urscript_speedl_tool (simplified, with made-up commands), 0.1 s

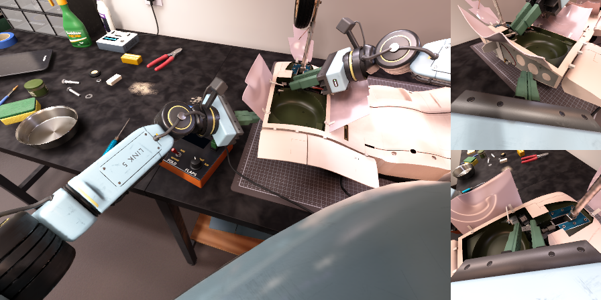R 183 334 502, -70 58 41, 49 -2 87, 19. L 70 379 418, 82 34 45, 39 24 -89, 0. Camera 1324, 0 77 64, 100 0 0

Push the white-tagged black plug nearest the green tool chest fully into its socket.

right: speedl(in_tool([0.000, 0.000, 0.000, 0.00, 0.00, 0.00]), a=5)
right: rq_move(233)
left: speedl(in_tool([-0.003, -0.039, 0.038, 0.41, -0.10, 0.61]), a=5)
left: rq_move(243)
